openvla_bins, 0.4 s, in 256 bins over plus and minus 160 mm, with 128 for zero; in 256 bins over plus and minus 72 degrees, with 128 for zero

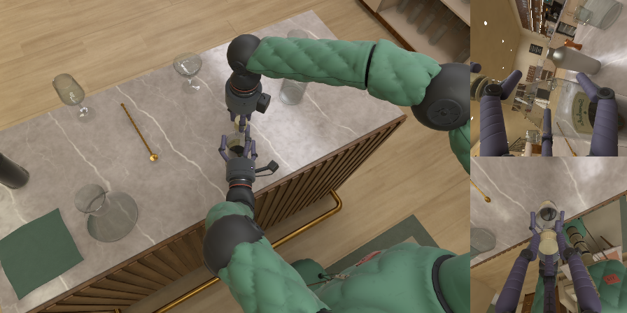R 15 -94 849, -3 43 90, 84 -48 25, 32. L 19 -64 959, 3 -90 43, 68 33 66, 93. Camera 1047, 4 -42 -91

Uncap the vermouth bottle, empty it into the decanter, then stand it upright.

129 117 105 128 127 128 3 128 128 128 128 128 128 209
